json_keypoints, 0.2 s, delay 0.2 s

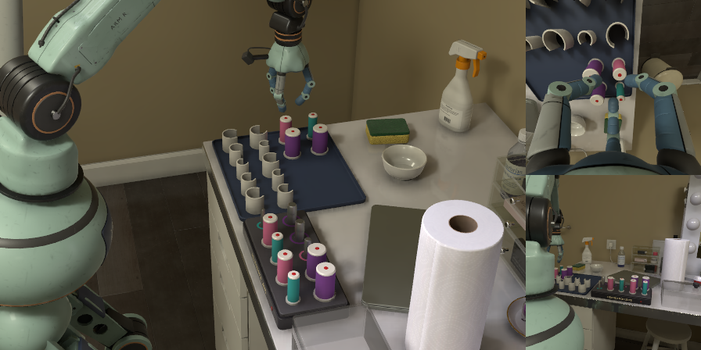R 495 277 123, -1 -1 -100, 55 84 -1, 39, tips 0 -27 147, 24 14 147, -24 14 147. Base. Camera 88 -1325 1101, 17 79 -58, 98 -22 0
{"arm": {"points": [496.4, 278.1, 243.4, 479.2, 252.3, 123.8, 511.2, 301.4, 123.0], "thumb": [0.0, -27.3, 146.9], "index": [23.6, 13.8, 146.8], "middle": [-23.6, 13.7, 146.6]}, "base": [0.0, 0.0, 0.000]}

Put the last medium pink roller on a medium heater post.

{"arm": {"points": [498.0, 291.0, 223.1, 481.2, 266.0, 103.2, 513.4, 315.4, 102.9], "thumb": [0.0, -27.4, 147.0], "index": [23.9, 13.9, 146.9], "middle": [-23.9, 13.8, 146.7]}, "base": [-0.1, 0.0, 0.000]}
